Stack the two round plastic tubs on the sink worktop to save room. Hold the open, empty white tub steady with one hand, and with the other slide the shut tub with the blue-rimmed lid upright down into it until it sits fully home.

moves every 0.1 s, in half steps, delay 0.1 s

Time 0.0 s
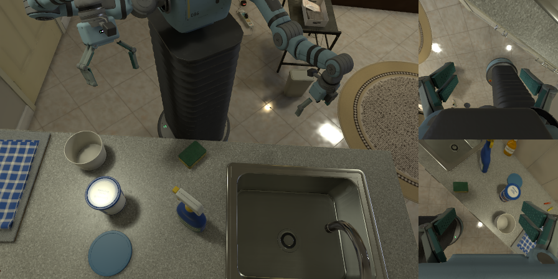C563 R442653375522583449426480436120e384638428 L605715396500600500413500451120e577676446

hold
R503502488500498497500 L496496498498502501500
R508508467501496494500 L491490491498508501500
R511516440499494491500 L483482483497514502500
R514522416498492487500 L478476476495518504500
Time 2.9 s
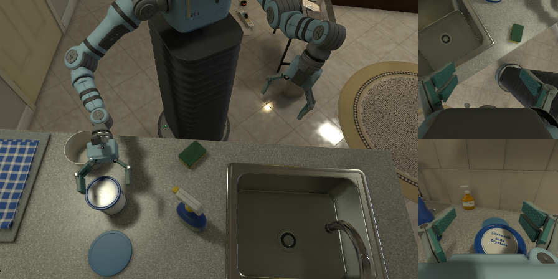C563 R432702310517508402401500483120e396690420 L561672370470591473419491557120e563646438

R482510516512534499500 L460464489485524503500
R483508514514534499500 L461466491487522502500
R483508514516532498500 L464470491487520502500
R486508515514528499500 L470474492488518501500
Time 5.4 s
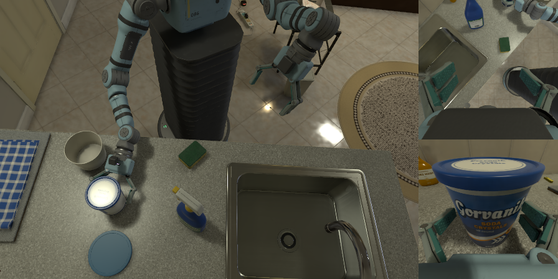C563 R425737312479526406403500522120e420713422 L548662367460586468436500577120e559639438

hold
hold
R500500500500500500469
hold
hold
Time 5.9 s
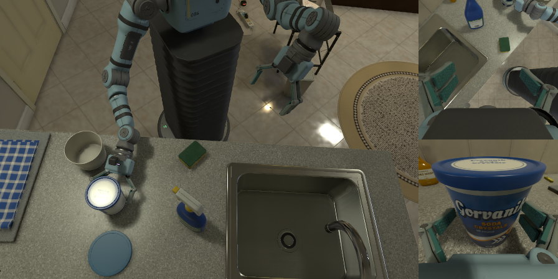C563 R425738311479526406402501522120e420713422 L548662367460586468436500577120e559638438

hold
hold
hold
R501500502500500500492
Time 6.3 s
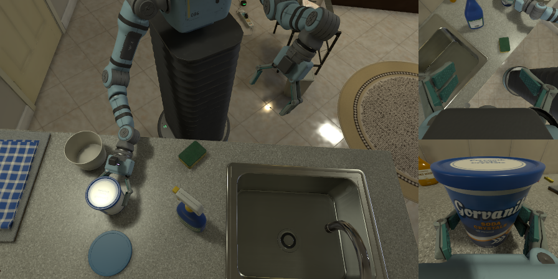C563 R425738311479526406402500522096e420713422 L548662367460586468436500577120e559638438

hold
R500496503
R498484501
R500468500
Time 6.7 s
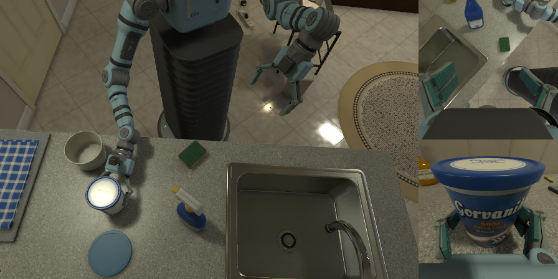C563 R425738312479526406403500522096e419713423 L548662367460586468436500577120e559638438

R502458499
R501456502
R502470503
R502486503
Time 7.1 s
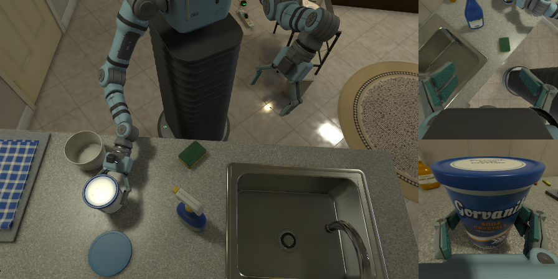C563 R425731311479526406403501522096e416711422 L548662366460586468436500577120e559638438

hold
hold
R506496508498492501500
R516494518498482501500
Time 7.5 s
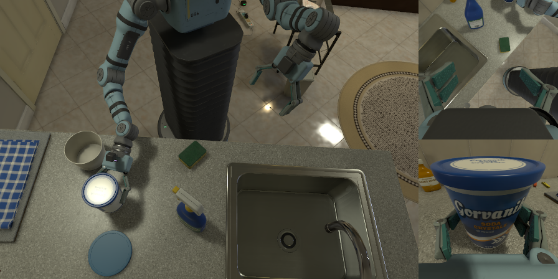C563 R425730311479526406402500522096e416711422 L548662366460586468436500577120e559638438

R524494530500474500500
R531496537500468500500
R536496540500464500500
R538494539500464500500
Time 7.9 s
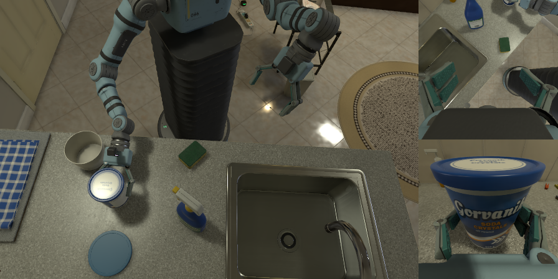C563 R429729316492526404400500508096e407708427 L548662366460586468436500577120e559638438

R540494538500462500500
R541494540500462500500
R542494538500462500500
R544492537500462500500
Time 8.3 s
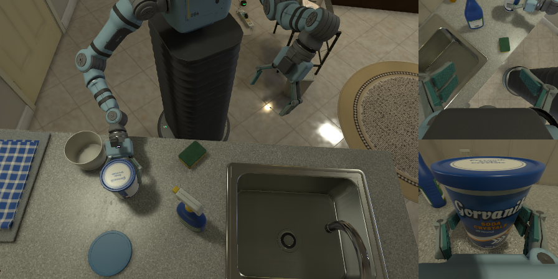C563 R438729324521525406402500478096e398700430 L548662366460586468436500577120e559638438

R546490536500462500500
R549488537500462500500
R553488533500462500500
R555488532500462500500
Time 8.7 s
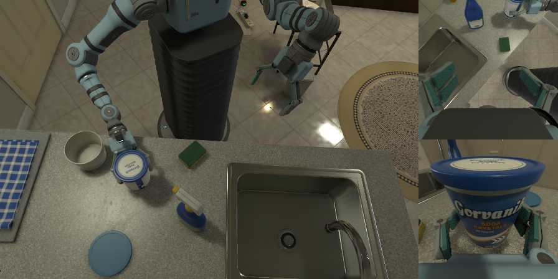C563 R448727332546525415412500452096e393694430 L548662366460586468436500577120e559638438

R559484531500462500500
R565478532499462498500
R572476532500462500500
R579474532500462500500
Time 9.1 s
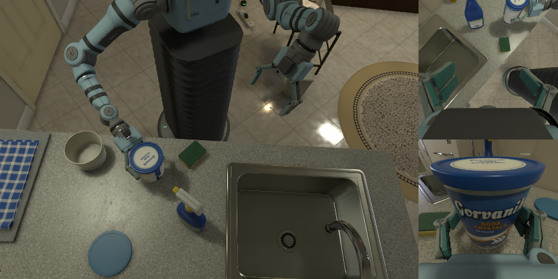C563 R460725338567525431428500430096e393693428 L548662366460586468436500577120e559638438

R585472532500464500500
R593466534500464500500
R598462533499466498500
R599460532499468498500
